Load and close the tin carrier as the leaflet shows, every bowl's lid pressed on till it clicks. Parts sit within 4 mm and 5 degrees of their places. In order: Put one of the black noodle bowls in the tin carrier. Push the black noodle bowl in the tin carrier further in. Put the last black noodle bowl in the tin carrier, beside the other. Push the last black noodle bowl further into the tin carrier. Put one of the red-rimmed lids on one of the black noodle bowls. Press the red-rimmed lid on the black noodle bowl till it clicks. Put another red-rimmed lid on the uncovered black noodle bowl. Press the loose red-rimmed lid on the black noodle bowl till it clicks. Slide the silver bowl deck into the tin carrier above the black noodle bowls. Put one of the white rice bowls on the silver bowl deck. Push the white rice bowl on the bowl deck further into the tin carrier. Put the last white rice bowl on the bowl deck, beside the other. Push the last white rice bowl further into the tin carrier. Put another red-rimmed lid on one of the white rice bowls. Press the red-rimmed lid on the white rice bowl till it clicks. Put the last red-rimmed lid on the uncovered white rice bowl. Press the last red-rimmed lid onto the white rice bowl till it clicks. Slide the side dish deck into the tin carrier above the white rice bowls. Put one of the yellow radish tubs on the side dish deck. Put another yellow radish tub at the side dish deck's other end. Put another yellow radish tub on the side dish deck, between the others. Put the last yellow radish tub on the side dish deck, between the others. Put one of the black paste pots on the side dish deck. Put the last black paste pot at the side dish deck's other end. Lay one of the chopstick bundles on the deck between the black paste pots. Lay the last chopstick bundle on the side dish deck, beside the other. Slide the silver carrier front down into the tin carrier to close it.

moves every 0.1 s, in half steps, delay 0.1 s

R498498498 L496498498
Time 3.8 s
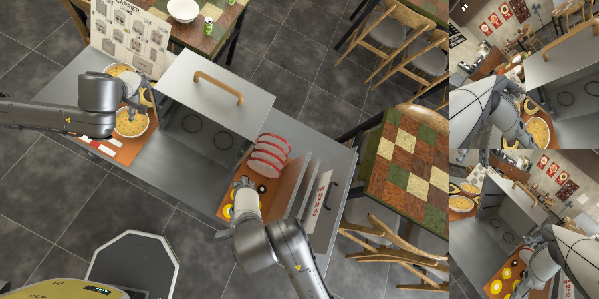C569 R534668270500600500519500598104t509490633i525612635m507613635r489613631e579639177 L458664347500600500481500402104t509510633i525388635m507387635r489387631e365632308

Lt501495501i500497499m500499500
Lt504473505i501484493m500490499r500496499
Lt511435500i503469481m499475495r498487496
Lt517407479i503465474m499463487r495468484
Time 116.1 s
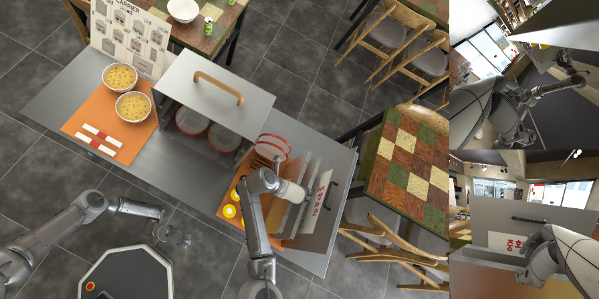C569 R607707291551582527577470444034t514526634i525576635m507576635r488576631e552676204 L491749247508400499408492538069t512492634i525406635m506406635r488406631e408734270

R498524496502502500500
R498530496
R498534498
R498532498500500498500
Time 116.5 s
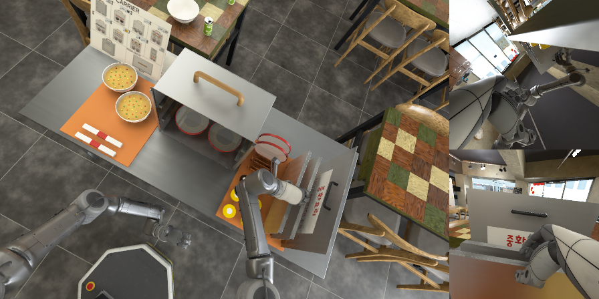C569 R607712291551582527577471443034t514526634i525576635m507576635r488576631e552679204 L491749247508400499408492538069t512492634i525406635m506406635r488406631e408734270

R498526496
R498518496
R498510496
hold
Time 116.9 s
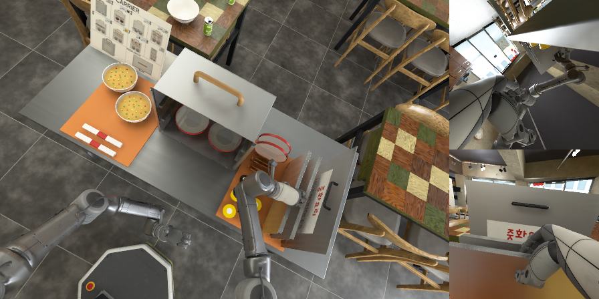C569 R607718291552581527576470443034t514526634i525576635m507576635r488576631e551682204 L491749247508400499408492538069t512492634i525406635m506406635r488406631e408734270

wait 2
Rt500503501i500497501m500496500r500497500
Rt501504501i500496501m500495500r500495500
Rt501505500i500495500m500495500
Rt501506500i500493500m500494500r500495500
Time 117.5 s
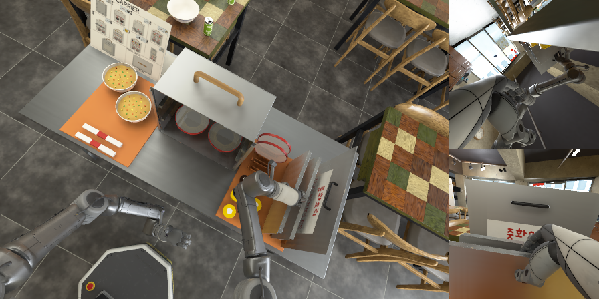C569 R607718291552581527576470443029t515528635i525573636m507573636r488573631e550682204 L491749247508400499408492538069t512492634i525406635m506406635r488406631e408734270

Rt501505500i500493500m500494500r500495500
Rt501504500i500493500m500494500r500495500
Rt501505500i500493499m500494500r500495500
Rt501505500i500493500m500494500r500495500
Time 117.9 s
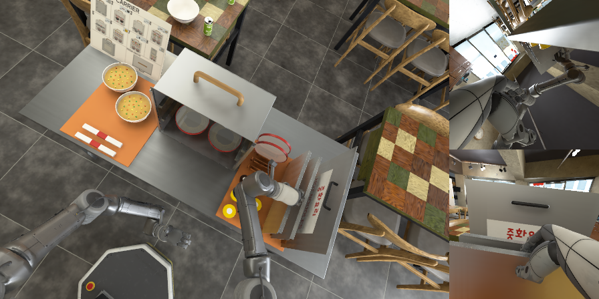C569 R607718291552581527576470443015t516534634i525565636m507565636r488567631e550682204 L491749247508400499408492538069t512492634i525406635m506406635r488406631e408734270

Rt500500499i500498500m500494500r500495500
Rt500500499m500494499r500495500
Rt501510497i499492497m500498498r500494500
Rt503528491i497484494m499495497r500493500
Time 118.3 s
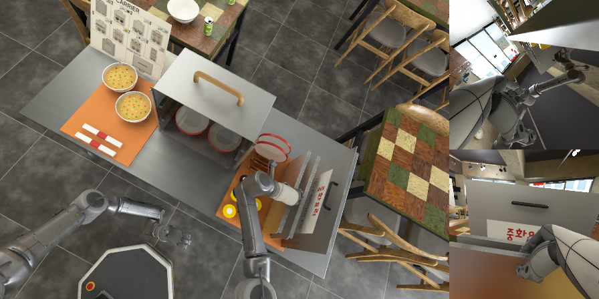C569 R607718291552581527576470443011t516533634i525562636m507558636r488561631e550682204 L491749247508400499408492538069t512492634i525406635m506406635r488406631e408734270

Rt505541481i496476489m499492495
Rt506544477i495473487m499491495
Rt505542477r501492497
Rt505542478r501492496
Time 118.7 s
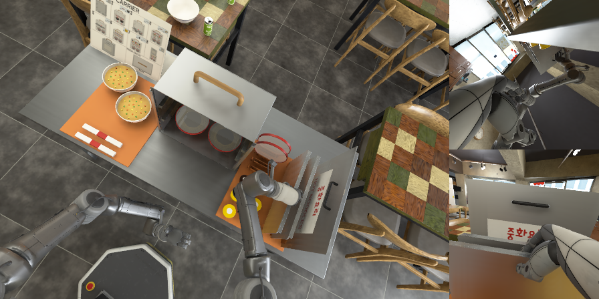C569 R607718291551582527577471443003t517538634i523560635m506554633r488556632e551682204 L491749247508400499408492538069t512492634i525406635m506406635r488406631e408734270

R502496496502498500500t505541478i496475488
R502496496502496500500t505542478
R502496494502494502500t505542478i496476489r500494497
R500496496502492504500t505542478e510494488
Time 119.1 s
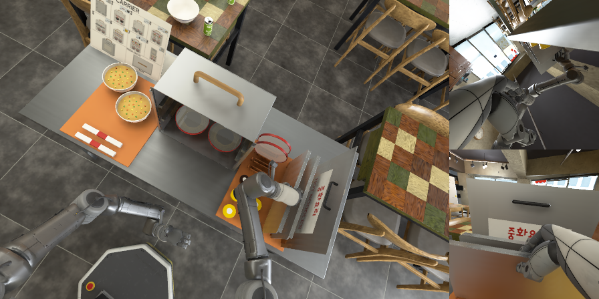C569 R607718291549582530579473444002t517538634i525559635m505554632r489554631e552682202 L491749247508400499408492538069t512492634i525406635m507406635r488406631e408734270

R500496496504490504500t505542478
R500496494504490504500t505542477
R498496494504490506500t505541478r500495498
R498496494504490506500t504541478i497478490
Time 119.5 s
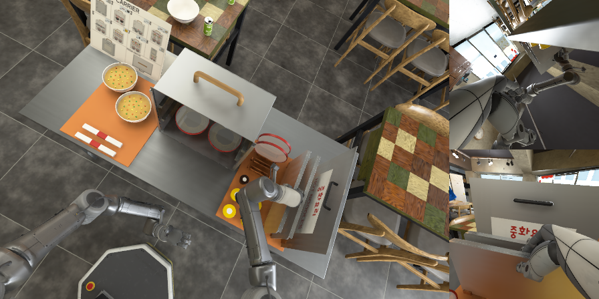C569 R607718291543583536583479449001t517538634i524558635m505553632r489553631e556682197 L491749247508400499408492538069t512492634i525406635m506406635r488406631e408734270

R498496496504490504500t504541478
R500496494502492502500t504541478
Rt504541478
R498494496500498500500t504541478
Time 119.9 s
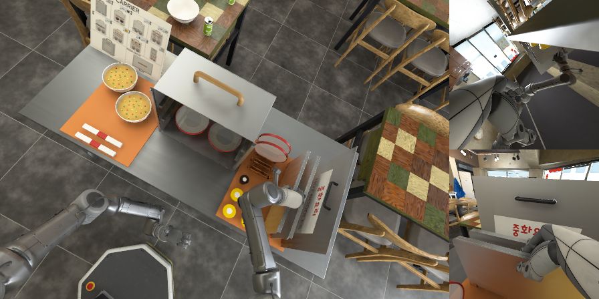C569 R607718291536584541588484455000t517539634i523557634m505553632r489552630e559682193 L491749247508400499408492538069t512492634i525406635m506406635r488406631e408734270

R498494498502498500500t504541478i497480491
R498492496502494500500t504541478
R498488496504490502500t503541478i497481491r500496498
R496484496504486506500t503541478i495481491
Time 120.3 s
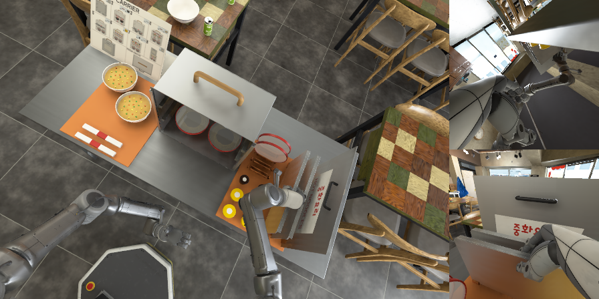C569 R606718291534584543589486457000t517538634i526557635m505553632r489552630e560682191 L491749247508400499408492538069t512492634i525406635m506406635r488406631e408734270

R496482496506482508500t503541478
R494480498506480508500t503540478e518488474
R492478500506482506500t503540478e516484478
R488472502504486502500t502539478i499482491m500493496e510484488
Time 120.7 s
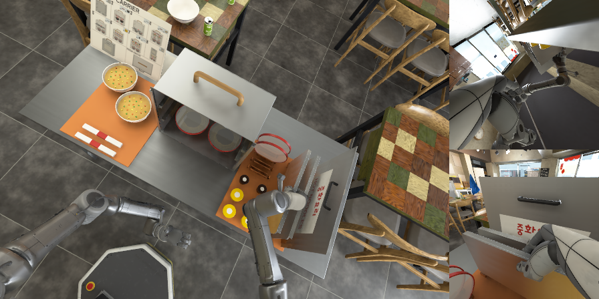C569 R606716291523583550594493467000t517540633i522555634m505553632r489551630e564681185 L492749247508400499408492538069t512492634i525406635m506406635r488406631e408734270

R484466504502490498500t502539479e504488498
R484460504498494496500t502539479m500493497
R482456500498496494500t502539479i497484493
R480452492498496494500t502539479i497485493
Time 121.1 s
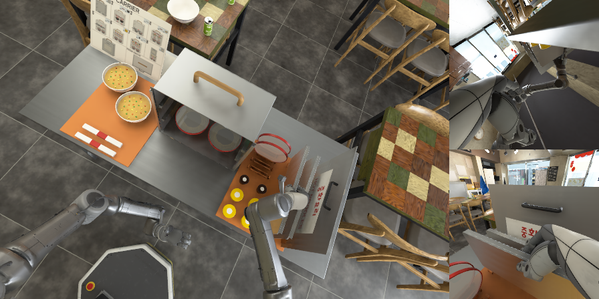C569 R603711292519583552596494474000t517540633i524555634m505553632r489552630e565677183 L492749247508400499408492538069t512492634i525406635m506406635r488406631e408734270

R474454474498494496500t502539478i496486493r500495498
R467456455498490496500t502540478i494489495
R459464437498484498500t502540478r500494497e527486434
R449472425498476498500t502540478m501492496e530482413
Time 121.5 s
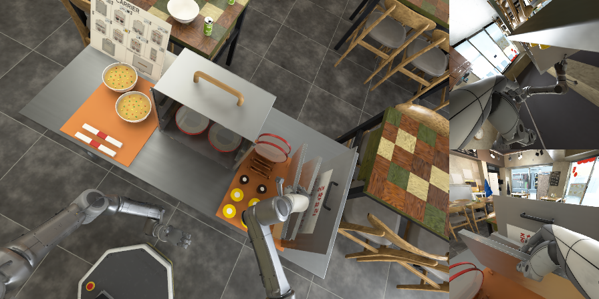C569 R599702288520583552597490479000t517540633i528554634m505553632r489553631e568674178 L492749247508400499408492538069t512492634i525406635m506406635r488406631e408734270

R441474427500466498500t501539478i495486493e528482403
R435474433498458498500t501539479i495484493r500496498e522484406
R447478453498464498500t501539479m499492496e515484424
R470490477498480500500t501539479i498483492
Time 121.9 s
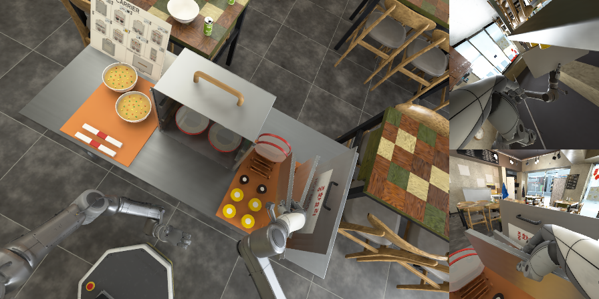C569 R587697273510583555599488501000t517540633i523556635m508554633r489551630e574671159 L492749247508400499408492538069t512492634i525406635m506406635r488406631e408734270

Rt501538479i500480490m498492495r500497499
Rt501538479i500481490r500498499
Rt501539479i498483491
R482488486502488500500t500539479i498485492m500491495r501495498
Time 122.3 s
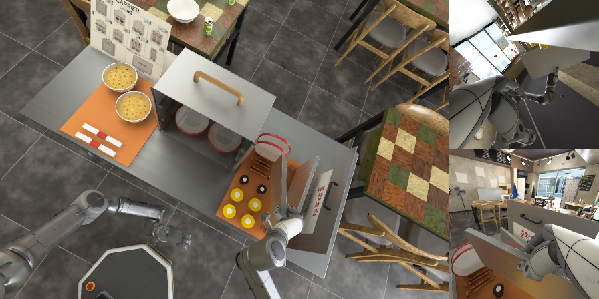C569 R584696271505583555599488509000t517540633i524555634m506554632r488552630e575669154 L492749247508400499408492538069t512492634i525406635m506406635r488406631e408734270

R457480469502466498500t500538479i497485493m500491495
R437472455500452496500t500539479i495487494
R429470451500446496500t500539479i495488495r500493497
R429472453500444496500t500538479i499482491r500496498e499462420
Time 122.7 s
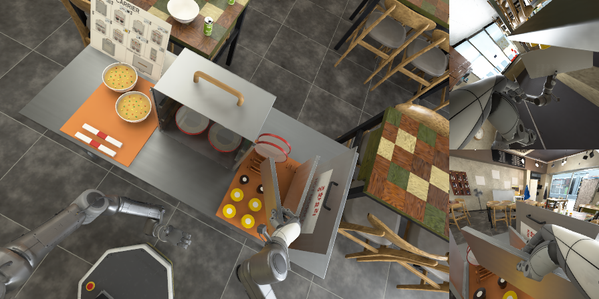C569 R576693266495583556595486528000t517541633i522556634m508554633r489552631e576667144 L492749247508400499408492538069t512492634i525406635m506406635r488406631e408734270

R431472455502444498500t500538479r500499499e495456420
R431470453502444498500t500538479e491452424
R429470453502444498500t499538479i499483492m498490494r500497498e489452430
R429472455502444498500t499537479r500495497e487450440
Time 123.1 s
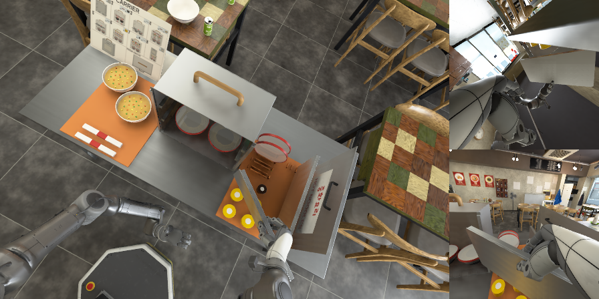C569 R562689256477583551577484562000t517541633i522556634m507554633r489551630e575658128 L492749247508400499408492538069t512492634i525406635m506406635r488406631e408734270

R431474457502444498500t499537480i500481491r500496498e485450452
R435478463502444498500t499537480i502477489r500499499e485448470
R442482473502444498500t498537480r500501501
R448486483504446500500t498537480i499481491r500499500
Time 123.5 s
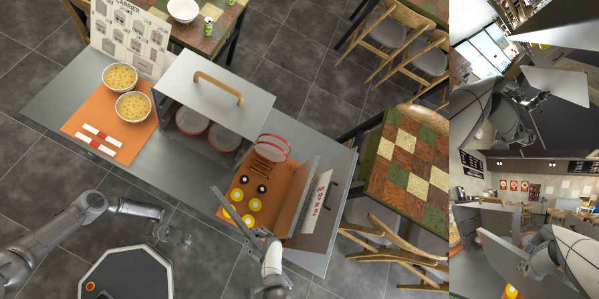C569 R548684247461583539547482586000t517541633i522557635m504553632r489549629e572648118 L492749247508400499408492538069t512492634i525406635m506406635r488406631e408734270

R454494493504446500500t498538479i498485493r500496498
R458498499504446498500t498538479m501490494r500494497
R458500503504444498500t498537479r500496498
R456498503504444500500t497538479i496487494
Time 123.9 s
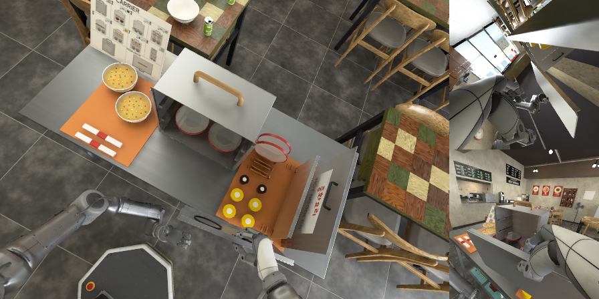C569 R538684244449583524511479597000t517541633i526556635m505554632r489551630e572643120 L492749247508400499408492538069t512492634i525406635m506406635r488406631e408734270

R454498503504444500500t497538479i496489495
R454500503504444500500t497538479i496488494
R454500503502444502500t497537480i497484493
R454500503502444502500t497537480
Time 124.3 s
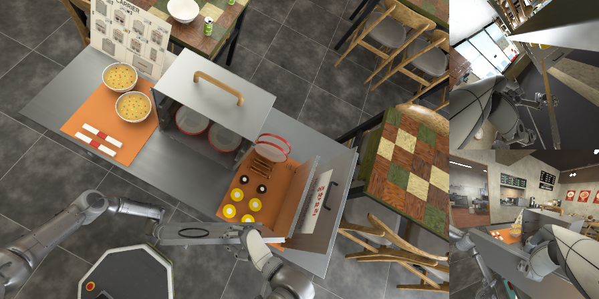C569 R529685244444583505474476594000t517541633i524557635m505554632r489551630e575651131 L492749247508400499408492538069t512492634i525406635m506406635r488406631e408734270

R454500503504444502500t497537480
R454502503504444502500t497537480i497485493e500534592
R454502503502444502500t496537480i496486494
R452502505502444502500t496537480i496487494
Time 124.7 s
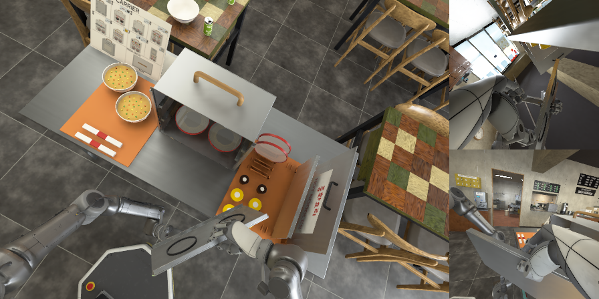C569 R521685244445583485440474576000t517541633i526556635m505554632r489551630e576660148 L492749247508400499408492538069t512492634i525406635m506406635r488406631e408734270

R452502505502446504500t496537480i496488495
R452502503502446504500t496537480i497484493
R452502501502446502500t496537480
R456500501502450502500t496537480e472512587
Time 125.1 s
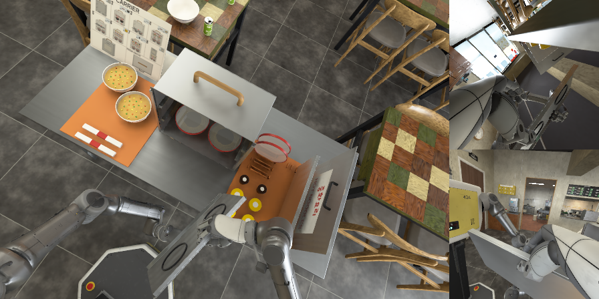C569 R512687244453582467417471547000t517541633i525557635m505554632r489551630e573666166 L492749247508400499408492538069t512492634i525406635m506406635r488406631e408735271

R462500503502458502500t496537480m500490494e471506577
R472500501500470502500t495537480
R482498498500482502500t495537480m501489494
R492496498500492500500t495537480m503489494
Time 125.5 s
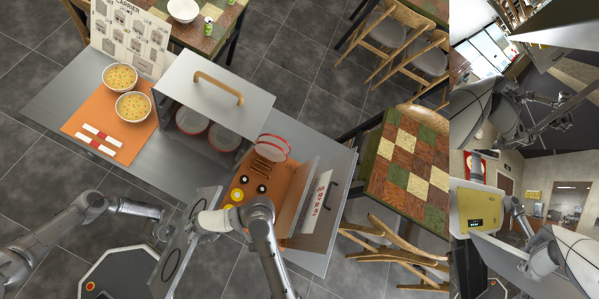C569 R505687243464582455407470520000t517541633i525557635m503553631r488550630e568668181 L491749247508400499408492538069t512492634i525406635m506406635r488406631e408734270

Rt495537480
Rt495537480m499490494
Rt495537480m501489494
Rt494537480m502489494
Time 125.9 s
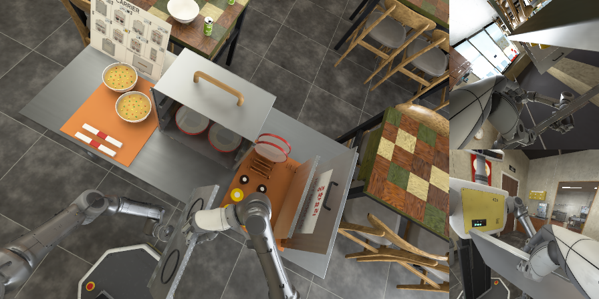C569 R505687243465582454406470517000t517541633i525557635m504553632r489551629e567668183 L492749247508400499408492538069t512492634i525406635m506406635r488406631e408734270

Rt494537480m503489493r500498499
Rt494537480
Rt494537480 L498486498t501496500i500505500m500504500r500504500
Rt494537480m501490494 L500468496498500500500t501494500i500506500m500505500r500505500
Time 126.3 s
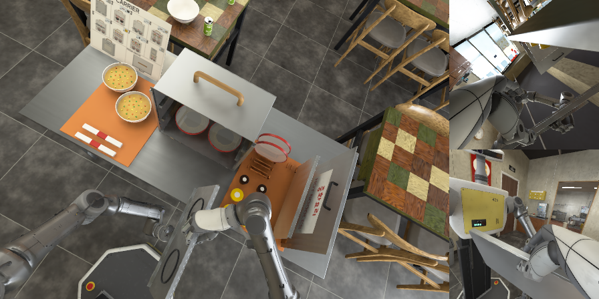C569 R505687243465582454406470517000t517541633i525557635m505553632r488551630e567668183 L491749247508400499408492538069t512492634i525406635m506406635r488406631e408734270

Rt494537480 L502448496496500500500i500506500m500505500r500505500
Rt494537480m501489493 L504434496t501495500i500506500m500505500r500505500
Rt494537480m503488493 L504432496498500500500t501496500i500505500m500505500r500505500
Rt494537480m502489493 L504440498t501496500i500505500m500505500r500505500
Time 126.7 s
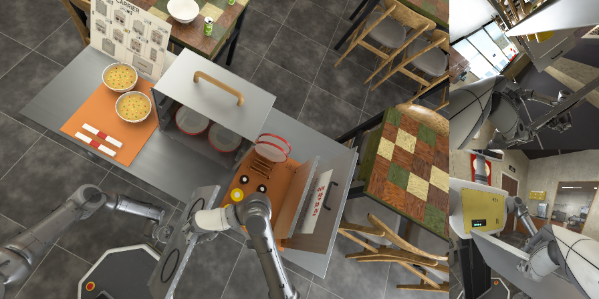C569 R505687243465582454406470517000t517541633i525557635m503553632r488550629e567668183 L492740247508400501408493538057t513486634i525414635m506412636r488412631e406730276

Rt494537480m500490494 L502446500t501496500i500505500m500505499r500505500
Rt494537480 L502448500t501496500i500504500m500505499r500505500
Rt494537480 L502452500t501496500i500504500m500505500r500505500
Rt494537480i497485493m497491495 L502456498t501497500i500504500m500504500r500505500
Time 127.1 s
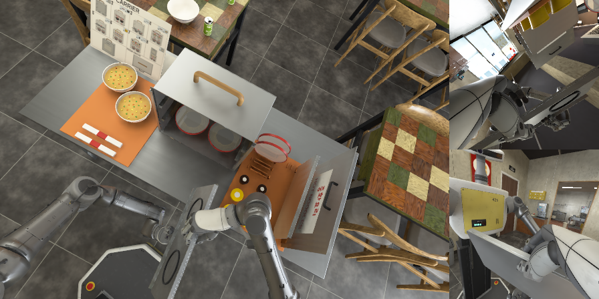C569 R505687243465582454406470517000t517541633i525556635m508554632r488551630e567668183 L493728247508400502408493538045t513481634i525420635m506419635r488418631e403725281

Rt494537480 L500468498t501497500i500504500m500504500r500505500
Rt494537480m498490494 L498482500t501497500i500504500m500505500r500505500
Rt494537480m499489493 L498490500t501496500i500504500r500505500
Rt494537480i497486494m499489494 Li500504500m500504500r500505500
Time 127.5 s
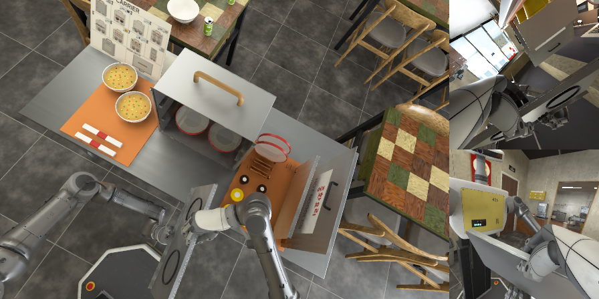C569 R505687243465582454406470517000t517541633i525556635m507554632r488552630e567668183 L494722247508400502408493538036t514477634i525425635m506424635r489424631e403722284

Rt494537480m497491495 Lt501497500i500504500m500504500r500505500
Rt494537480i496487495 Lt500497500i500504500m500504500r500505500
Rt494537480i496488495m497490494 Lt501497500i500504500m500504500r500505500
Rt494537480i496487494 Lt501497500i500504500m500504500r500505500
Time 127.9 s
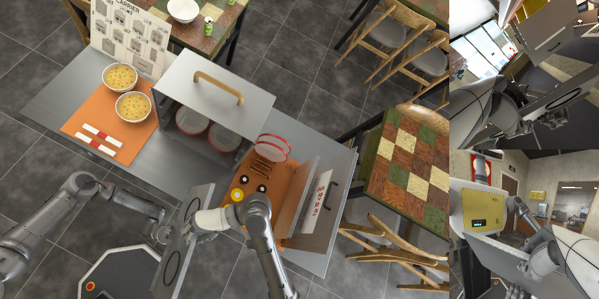C569 R505687243465582454406470517000t517541633i526556635m508555632r488552630e567668183 L494721247508400501408493538027t515473634i525430635m506429635r489431631e403722285

Rt494537480i497484492m498489493 Lt501496500i500504500m500504500r500505500
Rt494537480i497485493 L498496498i500504500m500504500r500505500
Rt494537480i496487494 Lt501496500i500504500m500504500r500505500
Rt494538480i495492497m497490495r501495497 Lt500502500i500504500m500504500r500501500
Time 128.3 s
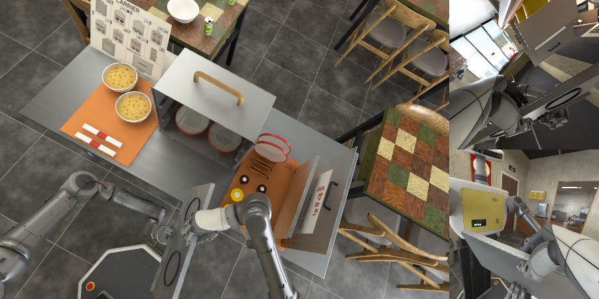C569 R505687243465582454406470517000t517540633i528555634m509554632r488553630e567668183 L494721247508400501408493538019t515470634i525435635m506434635r489437631e403722285

Rt494538480i496490496m497490494 Li500505500m500505500r500499500
Rt494537480i496487494 Li500505500m500505500
Rt494536480i496485493m498488493 Li500505500m500505500
Rt494537480m497489493r500496498 Lt501492499i499503499m500502499r500501499
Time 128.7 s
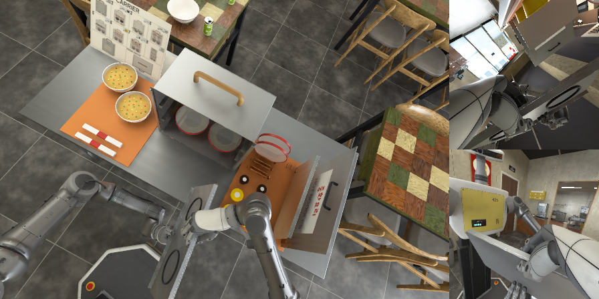C569 R505687243465582454406470517000t517541633i525557635m508555632r489552630e567668183 L494721247508400501408493538015t515471634i525440636m506439636r489437632e403722285

Rt494536481i497484493m499488493 Lt503474493i497511495m500505497r500504499
Rt494536481i497483492m502487492 Lt505461484i496520490m499509494r500505498
Rt494536481r500498499 Lt504464482i495525486m499514492r500505498
R498500498t495519492i500490496m501493496r500499500 Lt502473486i497530484m499517491r500505498
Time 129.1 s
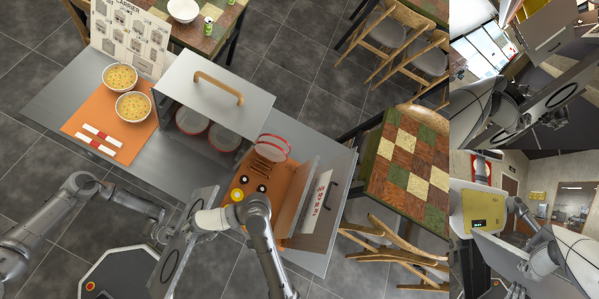C569 R504687243465582454406469517000t517542633i523558635m504553631r489551629e567668183 L494721247509400501408492538001t518457630i523439636m506439635r488440631e402722285

Rt500499500i501499500m498498499r500501500 Lt501475488i498530484r500503499
Ri501500500m497500500r500501500 Lt501475488i496529485
Rt500499500r500501500 Lt500475488
Rt500499500i500499499m499500499r500501500 Lt500475488r500503499
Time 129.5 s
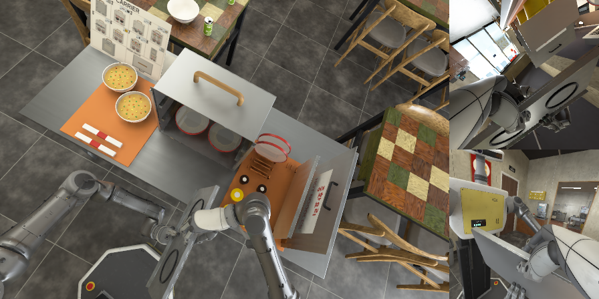C569 R504687243465582454406470517002t517540633i524560636m503555632r489551629e567668183 L494721246511401500408490538000t518456630i524440635m506440635r488441630e402721285

Ri500499499m500501499r500502500 Lt500475488
Rt499495500i500504499m499506500r500506500 Lt499475488r500503499
Rt499492501i500509499m501513502r500518501 Lt499475488
Rt498489501i500512498m503517502r500524501 Lt499475488r500503499
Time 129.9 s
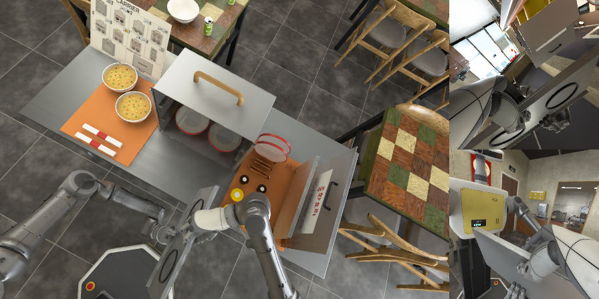C569 R504687243465582454406470517007t517538633i524564636m502559632r488555630e567668183 L494721246511401500408490538000t518456630i524441635m506441635r488442630e402721285

Rt498489501i500514498m504518502r501518500 Lt498475488
Rt498491500i501512498m501511501r501512501 Lt498475488r501503499
Ri501508499m501504501r500504501 Lt498474488i496526486
Rm501499500 Lt498474488r500503499
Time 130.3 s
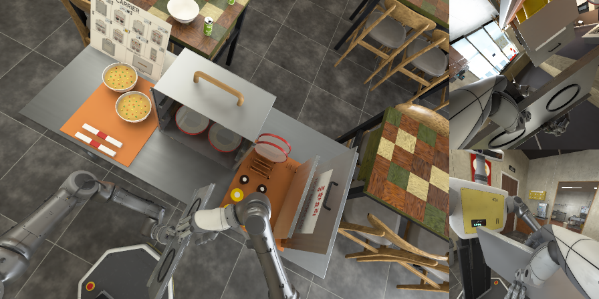C569 R504688243465582454406470517039t514525634i524582634m505579635r489578630e567668183 L494721247509400501408492538000t518457631i524443635m506443634r489443630e402722285

Ri501500501 Lt498473487
Ri501497501 Lt497473487i496524487
Ri501495501 Lt497473487
R500496498i500494501 Lt497473487
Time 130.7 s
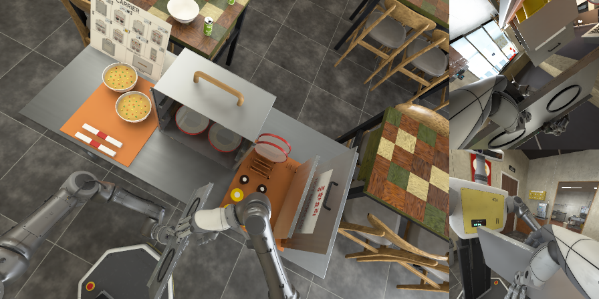C569 R504688243465582454406470517043t514523634i525586634m506579635r488580631e567668183 L494721247509400501408492538000t517458631i524444635m506444634r488444629e402722285

R500492498i500494501 Lt497473487
R504484496 Lt496473487
R506474494i500495500 Lt496473487i496524486
R512460494i500494499 Lt496473487
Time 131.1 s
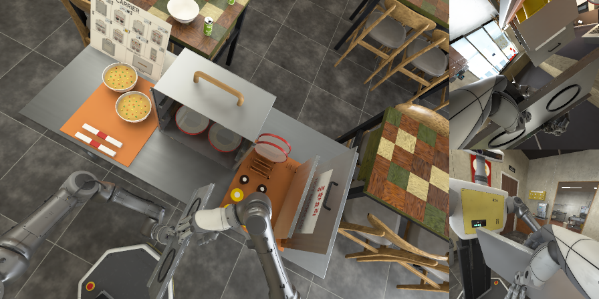C569 R505686243465582454406470517041t514523634i525582636m506579635r488580631e567667183 L494721247509400501408492538000t517458631i524443635m506443634r488444629e402722285

R518446494i500493499 Lt495474488
R528444495502504498500i500491499 Lt495474488
R538452501502512494500i500498500 Lt495474488
R550470509502524490500i500502500r500498500e512466476 L498496502500498498500t494474487i496524487
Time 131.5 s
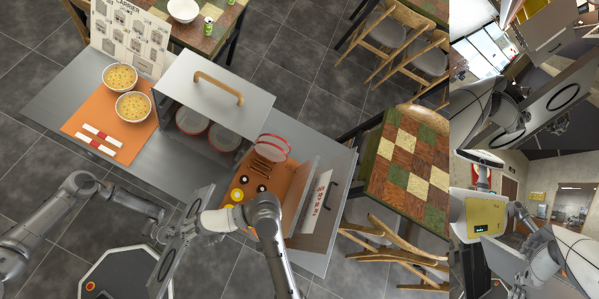C569 R509677243465582455406470518039t514523634i525576635m506580635r488581632e568663182 L494721247510400501408491538000t517458631i524444634m505444634r488444629e402721285

R560488519502534484500e513466470 L496498508502494504500t494473487r500503499
R570506527502544480500i500502500e513474460 L494500518504486512500t494474488m500511494
R573516533504550478500 L491502528506478518500t494474488i496523487
R577522535506554476500 L489504534508472524500t493474487e452488521
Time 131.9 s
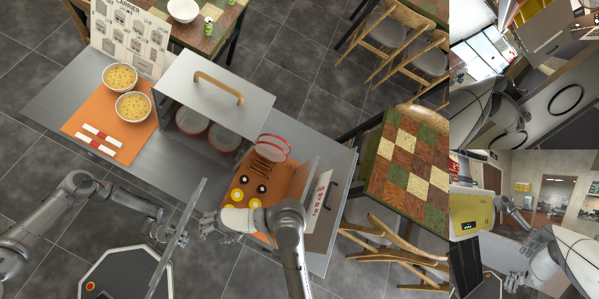C569 R521674247464586464410479539039t514523634i525578635m506579635r488579632e571656174 L494721249513401500406488533000t517458631i524445634m506445633r488445629e400721286

R577520537506554474500 L487502542509468528500t493473487
R577522535505554472500 L485504544509466532500t493473487
R577524535505556472500 L485506546507464532500t493473488
R577522537506556474500 L487504546505464532500t493473487
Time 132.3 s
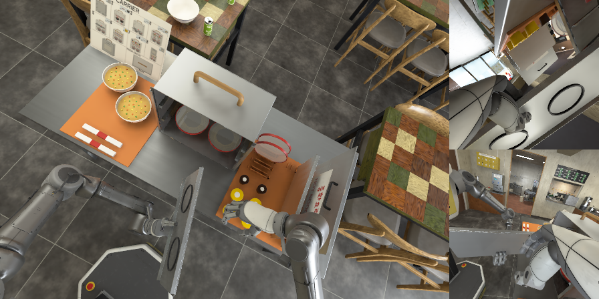C569 R538680255469593479429492570039t514523634i525578635m506579635r488579632e573652165 L492723257532405499406468511000t517459631i524445634m506445634r488445629e388718290

R575524537506554474500 L487506544501464532500t493473487
R577524539505554472500e502486484 L487502542497464532500t493473487
R575524539507554472500e500484486 L487502542495464532500t493473487
R571522535508552474500 L489502542493464530500t493472487i496522488e460518483
